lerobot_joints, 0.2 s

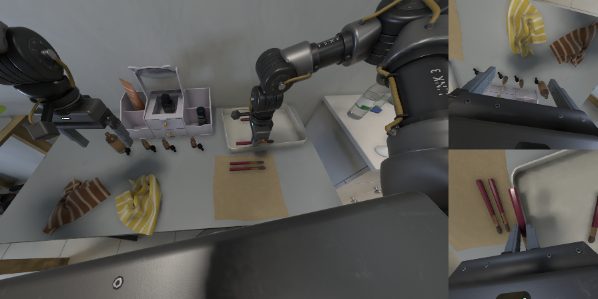R joints 108 28 -117 119 -67 5 95, 458 -201 81, 1 -1 -100, 99 -11 1, 13. L joints 134 37 -116 127 -71 29 -12, 420 251 241, 0 1 -100, 17 99 0, 110. Torso joints 623. Base. Head -11 55. Camera 120 -13 558, 56 -11 -82, -19 -98 0
{"right_j1.pos": 108.3, "right_j2.pos": 27.8, "right_j3.pos": -116.7, "right_j4.pos": 119.3, "right_j5.pos": -67.0, "right_j6.pos": 5.2, "right_j7.pos": 95.1, "right_grip.pos": 11, "left_j1.pos": 133.7, "left_j2.pos": 36.8, "left_j3.pos": -115.7, "left_j4.pos": 127.3, "left_j5.pos": -71.2, "left_j6.pos": 28.6, "left_j7.pos": -12.5, "left_grip.pos": 100, "t1.pos": 623.2, "forward.pos": 0.0, "left.pos": 0.0, "turn_left.pos": 0.0, "pan.pos": -10.8, "tilt.pos": 55.4}

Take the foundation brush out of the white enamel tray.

{"right_j1.pos": 107.5, "right_j2.pos": 25.3, "right_j3.pos": -115.8, "right_j4.pos": 127.3, "right_j5.pos": -66.4, "right_j6.pos": 2.1, "right_j7.pos": 105.4, "right_grip.pos": 8, "left_j1.pos": 133.8, "left_j2.pos": 36.8, "left_j3.pos": -115.7, "left_j4.pos": 127.3, "left_j5.pos": -71.2, "left_j6.pos": 28.7, "left_j7.pos": -12.5, "left_grip.pos": 100, "t1.pos": 622.9, "forward.pos": 0.1, "left.pos": 0.0, "turn_left.pos": 0.0, "pan.pos": -10.8, "tilt.pos": 55.4}
